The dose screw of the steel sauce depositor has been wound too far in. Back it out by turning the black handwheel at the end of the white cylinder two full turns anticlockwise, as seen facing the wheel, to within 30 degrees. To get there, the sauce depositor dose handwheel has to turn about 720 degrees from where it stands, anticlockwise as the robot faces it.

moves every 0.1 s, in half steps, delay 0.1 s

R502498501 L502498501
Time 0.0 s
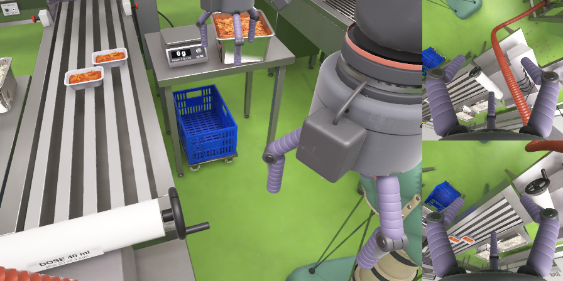C544 R507577400500600500517500401102e588501431 L526563295500600500517500401102e614498295

R503502497499500502500
R504508491495500507500
R506522481488502512500 L504496502
R508536471483504519500
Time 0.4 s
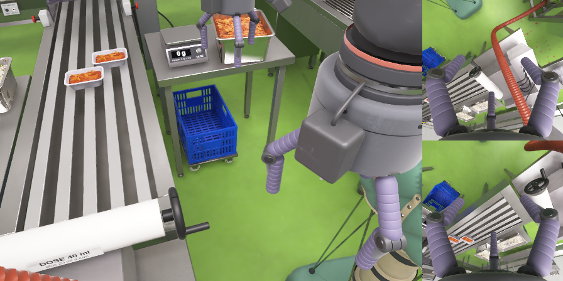C544 R507579399498600498517499401102e589501431 L526563295500600500517500401102e614498295

R508552460476506525500
R508562451472508529500
R508568445468510530500
R509572443465514531500 L503498499
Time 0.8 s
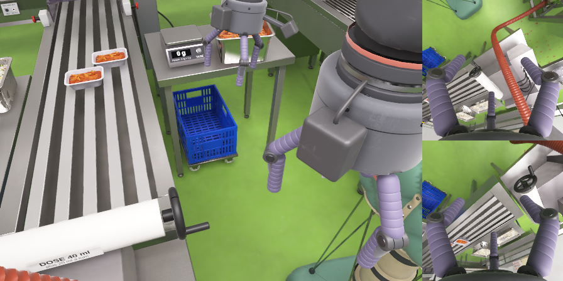C544 R508588392484598485514488402102e594500433 L526563295500600500517500401102e614498295

R508576440465516531500
R509576439465518531500
R507578438466520529500
R507578438466520529500
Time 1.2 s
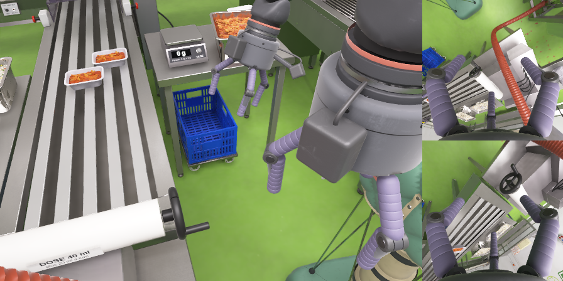C544 R509601382466589469509470405102e597501435 L526563295500600500517500401102e614498295

R505582437467522527500e457530484
R506584435467524527500e438534473
R504584434467524527500e422544464
R503586432468526530500
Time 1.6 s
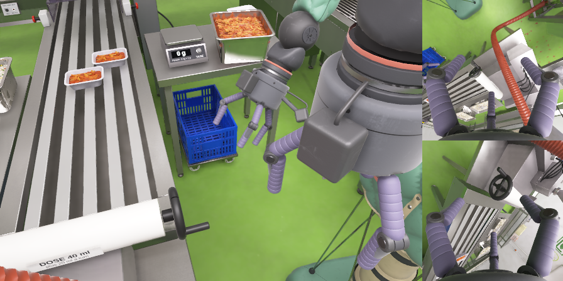C544 R509616371448575459503453412102e592506432 L526563295500600500517500401102e614498295

R500584430469524530500
R499584432471524531500
R494580434474524535500
R490576437476524535500
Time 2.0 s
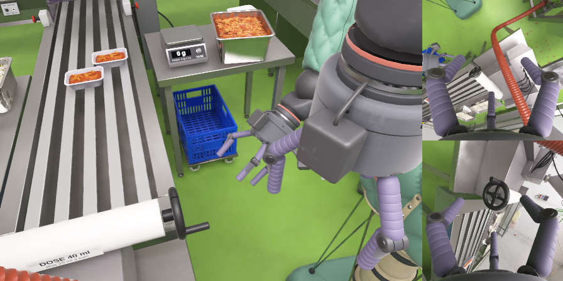C544 R508632358428554456500437422102e575522420 L526563295500600500517500401102e614498295

R486570442477522538500
R482562446479522539477
R477552451481522540500
R472544458481522540460
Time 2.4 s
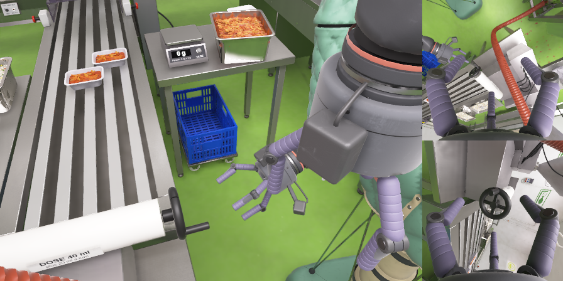C544 R505642349415535460504430429102e566537409 L526563295500600500517500401102e614498295

R468532462482520542500
R462522471482520542460
R457512477485516535467
R453506482489512526486
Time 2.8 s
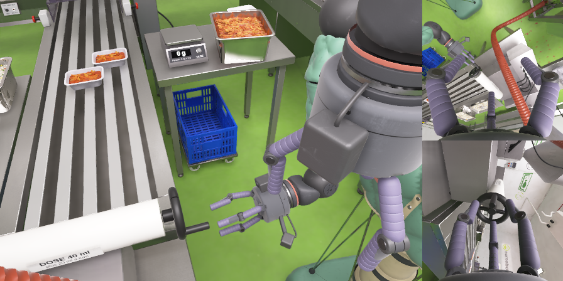C544 R498648343405507470514424436043e561562394 L526563295500600500517500401102e615498295

R451500483494506515500
R454498487497504507500
R461496490
R473498493
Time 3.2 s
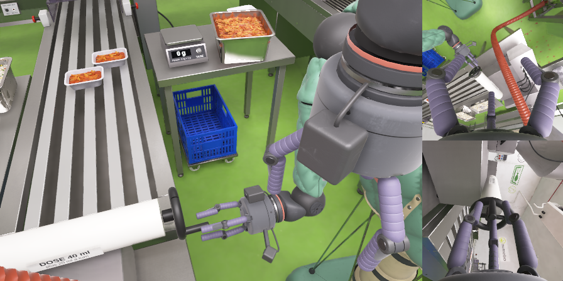C544 R490649340404500473517423438041e559569391 L526563295500600500517500401102e615498295

R484496497
hold
hold
hold
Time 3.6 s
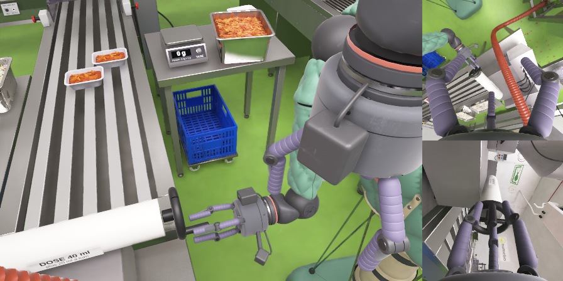C544 R488649339404500473517423438041e559569391 L527563295500600500517500401102e615498295

hold
hold
R503496503
R505494504
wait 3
R496498500500498500483
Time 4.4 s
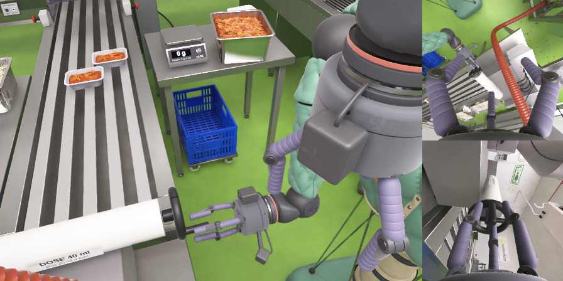C544 R488648340404500473517423438041e559568391 L526563295500600500517500401102e615498295

R489498500500498500467
hold
hold
hold
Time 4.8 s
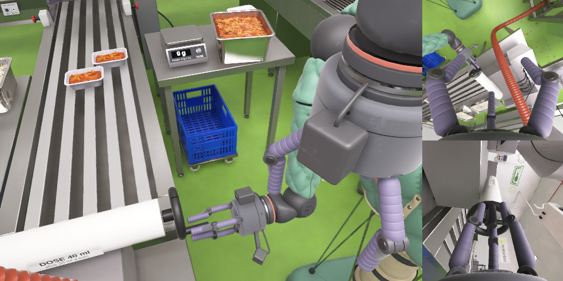C544 R487648339404500472518423438023e558569391 L526563295500600500517500401102e615498295

hold
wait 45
R501500503
R501508503
R500522504
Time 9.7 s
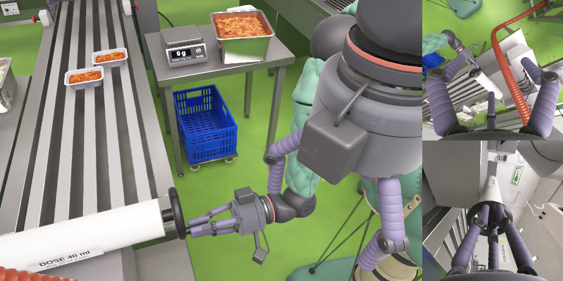C544 R486648339404500472518424438015e558569391 L526563295500600500517500401102e615498295

R499542513
R497556523
R490564544
R485554561
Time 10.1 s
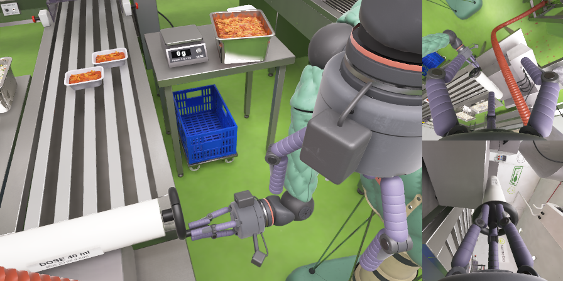C544 R486655341404499472519424438015e557577393 L527563295500600500517500401102e614498295

R479538580
R477514588
R476486592
R477460584
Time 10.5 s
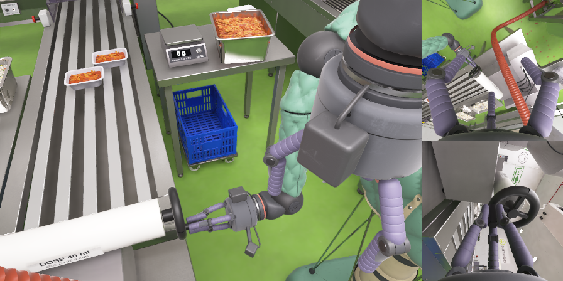C544 R483661351404500471519424438015e555580401 L526563295500600500517500401102e614498295

R480434572
R484416552
R491404527
R498402499
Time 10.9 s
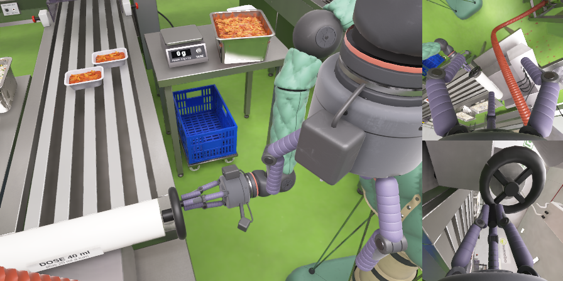C544 R480652363404502471517424437016e555569412 L526563295500600500517500401102e615498295

R506408472
R513418449
R517440429
R521460415
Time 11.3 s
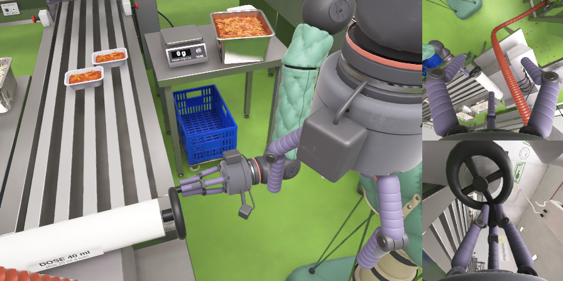C544 R481640361404501474516424437016e557560409 L526563295500600500517500401102e615498295

R523490412 L502498501
R523516412
R519544421
R515566435
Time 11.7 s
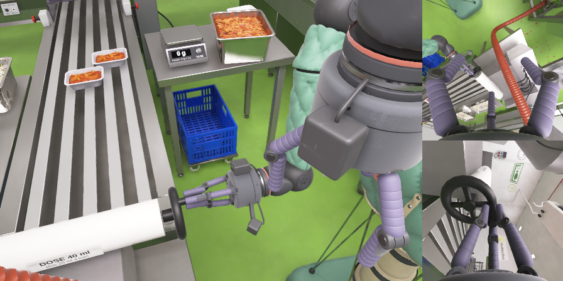C544 R485637348403500474517424437016e560558399 L527563296500600500517500401102e614498295

R508582460
R501588487 L500498500
R494588515497498497500
R486578538
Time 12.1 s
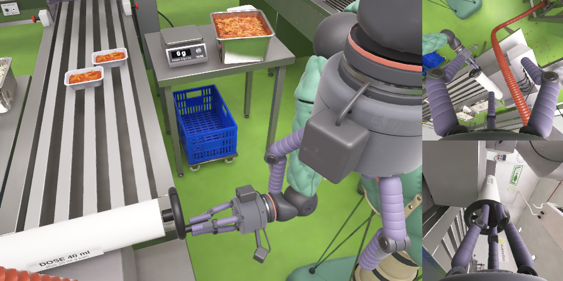C544 R487649340404499473518424438015e559570391 L527563295500600500517500401102e614498295

R480566561
R476544577
R471518588
R471492592 L503496503
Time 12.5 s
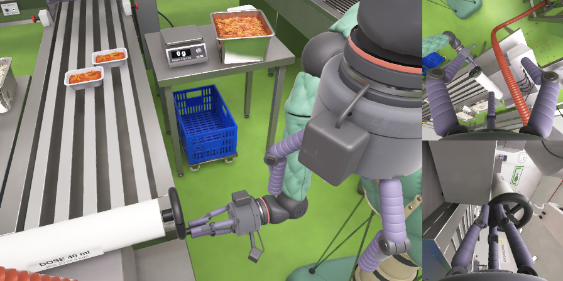C544 R485661348404499471519424438016e555581400 L526563295500600500517500401102e614498295

R473464584
R475440574
R482420553
R486404533
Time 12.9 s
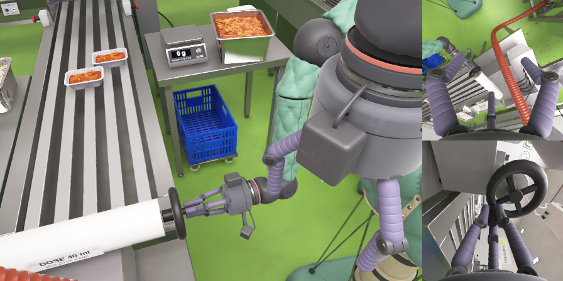C544 R482658360404501471518424438016e555576408 L526563295500600500517500401102e615498295

R495402502 L503496503
R501402477
R508416451
R514436432
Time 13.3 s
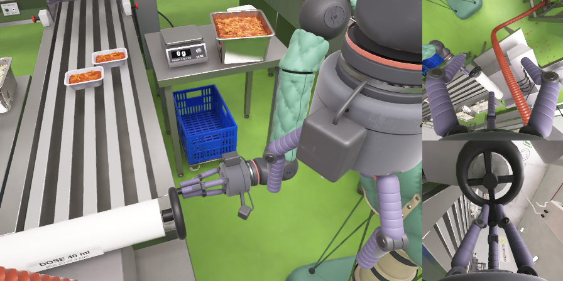C544 R481644363404501473517424438015e557563411 L526563296500600500517500401102e615498295

R518458417
R522484409
R521514411
R517538420
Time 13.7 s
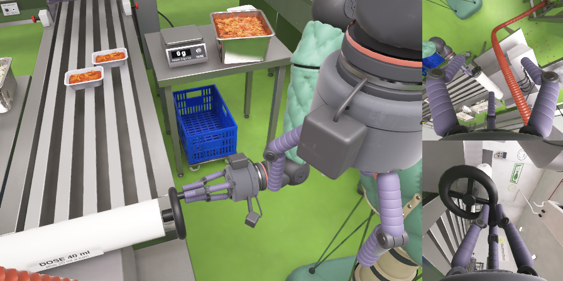C544 R484636350404500474517424437016e560558399 L527563296500600500517500401102e614498295

R512556438
R507562457
R501554478
R498544490 L501498503
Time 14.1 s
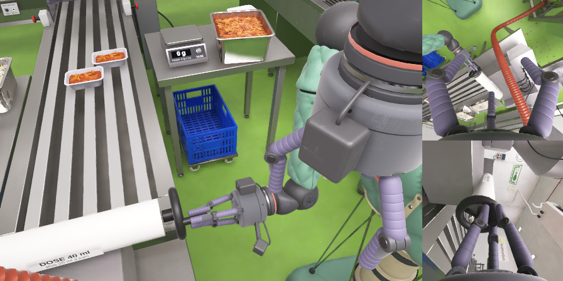C544 R487643341404499473519424438016e559565393 L527563295500600500517500401102e614498295

R497528497
hold
hold
R496506500
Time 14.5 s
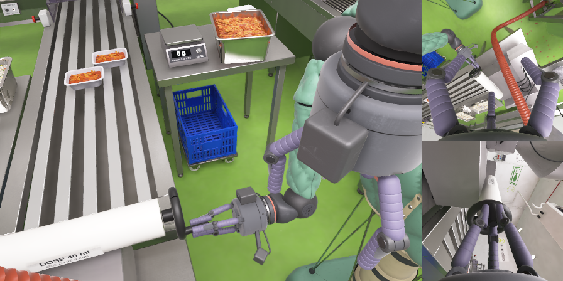C544 R487648340404499473519424438015e559570391 L527563295500600500517500401102e614498295

hold
hold
R500498500500500500500
hold
hold
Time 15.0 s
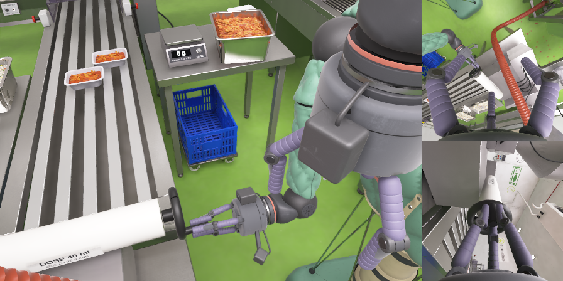C544 R487649340404499473519424437015e559570391 L526563295500600500517500401102e614498295

hold
R502496501500500500500
hold
hold
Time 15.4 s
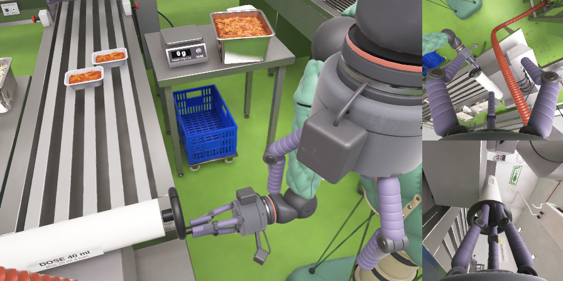C544 R487649340404499473519424437015e559570391 L526563295500600500517500401102e614498295

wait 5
R504496502500500500540
R504496502500500500540
R504496502500500500540
R504496502500500500540
